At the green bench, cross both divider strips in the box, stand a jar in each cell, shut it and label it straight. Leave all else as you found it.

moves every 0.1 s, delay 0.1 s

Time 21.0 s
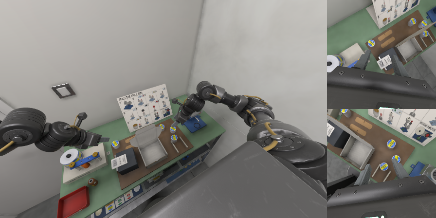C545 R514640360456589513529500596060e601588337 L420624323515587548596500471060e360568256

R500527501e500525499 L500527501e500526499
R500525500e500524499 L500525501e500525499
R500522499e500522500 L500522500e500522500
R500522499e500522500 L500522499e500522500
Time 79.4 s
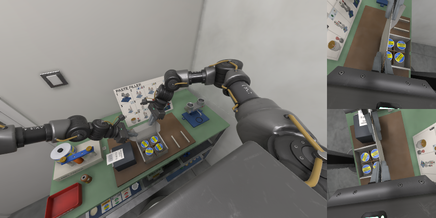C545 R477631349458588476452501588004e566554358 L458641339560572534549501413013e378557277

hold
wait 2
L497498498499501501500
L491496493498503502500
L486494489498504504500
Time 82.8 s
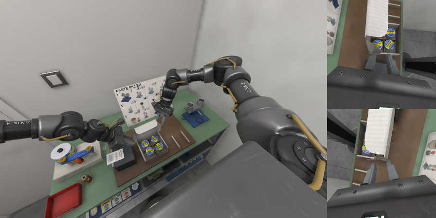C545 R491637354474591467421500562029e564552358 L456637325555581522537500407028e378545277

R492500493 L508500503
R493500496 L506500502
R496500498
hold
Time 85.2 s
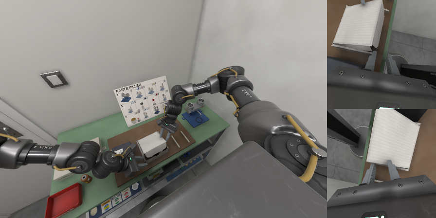C545 R498650336475591466420500560033e572561357 L474650302552579532552501415028e382564279

R502501501 L528495511502488497500
R502501501 L520500516501490498500
R501500500 L508507515501494499500e512507506
R500500499 L498512511e501509499
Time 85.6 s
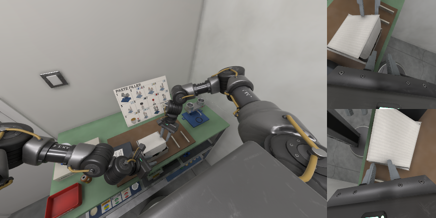C545 R499650336475591466420500560033e572561356 L486648305548576544567500426028e393569285

R500501499 L493513510e495510495
L493509509e494507495
R501503498 L496508505e497505497
R501505497 L500508501
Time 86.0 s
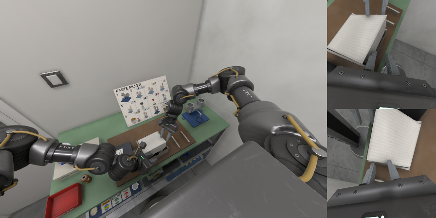C545 R499650336475591466420500560033e573561356 L484652309548576544567500426028e392571284

R501506497 L502508498
R501507498 L502507498
R501506498 L501504498
R501506498 L501501498
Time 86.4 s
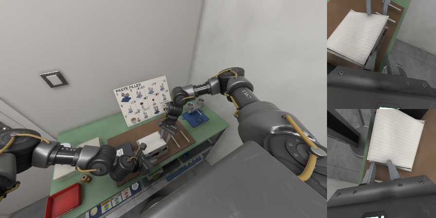C545 R499652335475591466420500560033e573563356 L484656309548576544567500426028e392574284

L504497492
L507494487
L506495489
hold
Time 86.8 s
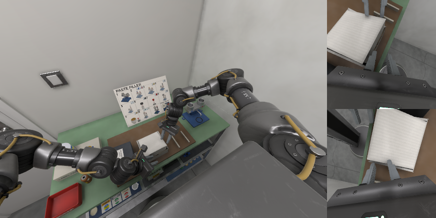C545 R500654334475591466420500560033e573564356 L486655305548576544567500426028e393575284

R500500500
L500500500
hold
R500501499500501500500 L501495496499499499500
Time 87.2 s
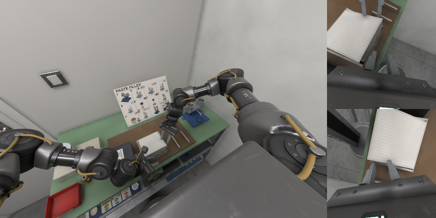C545 R500654334475591466420500560033e573564356 L487655305548576544567500426028e393575284

R501503498500503500500 L502487488
R501505497500503500500 L497484486496496499500
R501506497 L488488490491491497500
R501505497 L479493496488488496500
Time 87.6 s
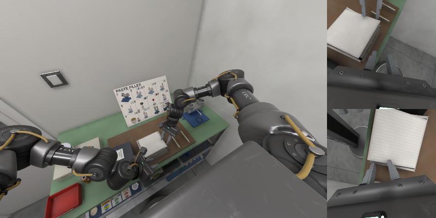C545 R500655334474591467422500562034e574565356 L486650301548577543570496429028e393571285

R500504498 L471496499487487495500e481478493
L466496501487486495500e477478489
R499501499 L464497502487486495500e473483484
L464497502487487496503
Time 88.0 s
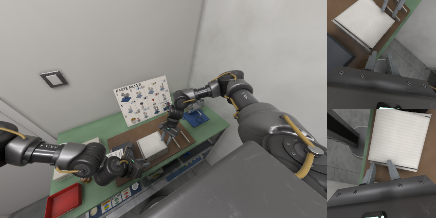C545 R500656333474591467422500562033e574566355 L474648300545581538582479446028e386563282

L463498503488487496500
L462497503488487495500
L461498503487486495500
L462497504488486495500
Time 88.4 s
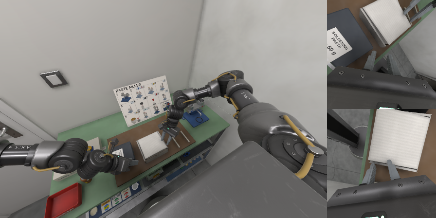C545 R500656333474591467422500562033e574565355 L458647302544584531588466468031e374557274

L462497505488486495500
L462497504488487495500e481486479
L462498504487487495500
L463499505487487496500
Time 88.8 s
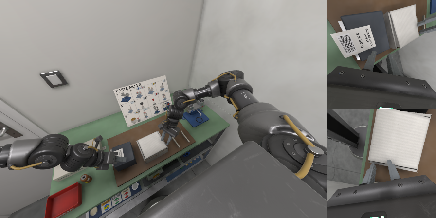C545 R500656333474591467422500562033e574566356 L442645304545586525589455492031e365552264

L463501505487487496500
L465501505488486495500
L468502504488486495500
L473500503488488496500
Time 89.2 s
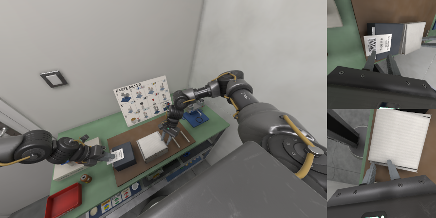C545 R500656333474591467422500562033e574566356 L428646306547587518585450518031e359550257

L478498502489490496500
L484497502493493497500
L493498501497496499500
hold
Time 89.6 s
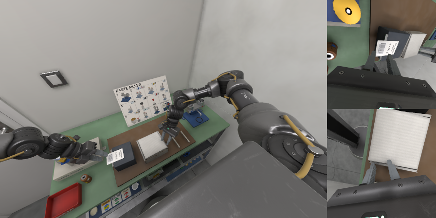C545 R500656333474591467422500562033e574566356 L419645307549586513579450535031e357549254

hold
L500500500
R500499500 L500501500
R497494498e499494501 L500508501500501500500
R492487494e493490503 L502516501
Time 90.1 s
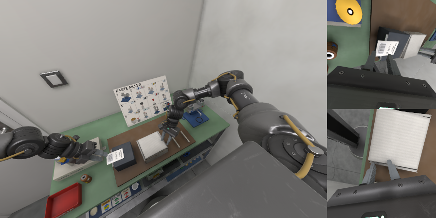C545 R500656333474591467422500562033e574565356 L419645307549586513579450536031e357549254

R479486487 L505519502
R469490482 L506518502
R477502485 L506514502
R492513492 L506511501
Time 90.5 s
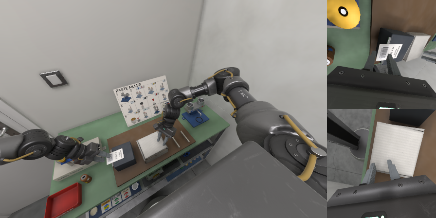C545 R493651329474591467422500562033e567563357 L421652308549586513579450535031e359554256

R501517497 L506506501e504503506
R503515499 L506501502
R502511499 L505497503
R500507500 L504496502
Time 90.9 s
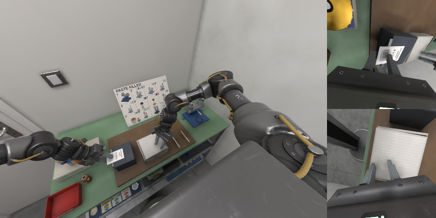C545 R491657327474591467422500562033e564567357 L423655308549586513579450535031e360556258

R499504500 L502495501
L502494501
L503493501
L503493501
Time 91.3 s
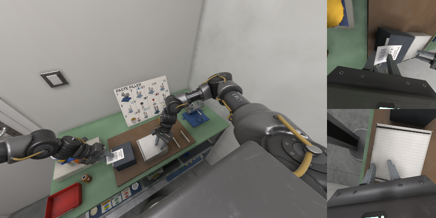C545 R491659327474591467422500562033e564569357 L425653309549586513579450535032e361555259

hold
L501499500
hold
L500500500500500500469
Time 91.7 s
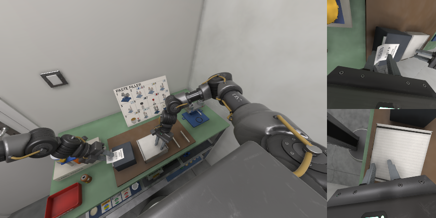C545 R491659327474591467422500562033e564569357 L425651309549586513579450535031e361554259

hold
hold
hold
hold
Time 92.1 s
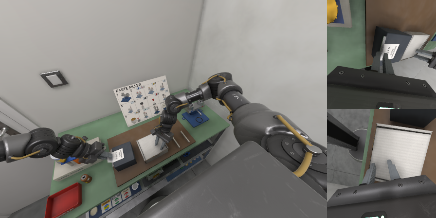C545 R491659327474591467422500562033e564569357 L425651309549586513579450535002e361554259

hold
R501494500500500500506 L501496501499500502500
R502483500500501500500 L503491502498500504500
R508475505500503500513 L507484503497500508500
